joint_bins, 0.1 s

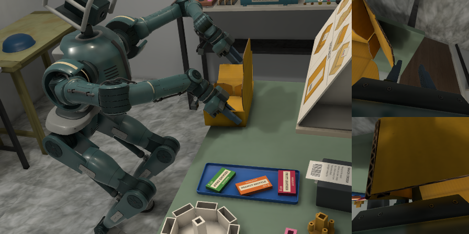R joints 104 28 -110 100 -126 60 -98, 597 -82 768, 70 7 -71, -9 100 0, 9. L joints 104 55 -95 116 -115 78 -110, 529 230 827, 61 6 -79, -10 100 0, 44. Torso joints 157. Base. Camera 907 -1183 1529, -37 76 -53, 92 36 -14

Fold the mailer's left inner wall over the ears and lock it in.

128 127 128 129 127 132 132 10 130 117 131 120 131 130 126 102 128 128 128 128
